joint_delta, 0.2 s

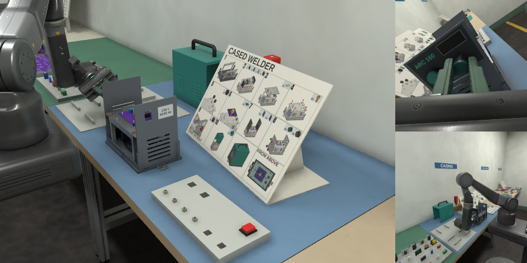R joints -55 68 105 -35 96 26, 341 87 943, 0 -100 0, -87 0 -50, 20. Torso joints 511. Base. Camera -54 -946 1339, 51 74 -44, 82 -57 0

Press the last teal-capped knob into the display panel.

R501499503499498501480 B500500500
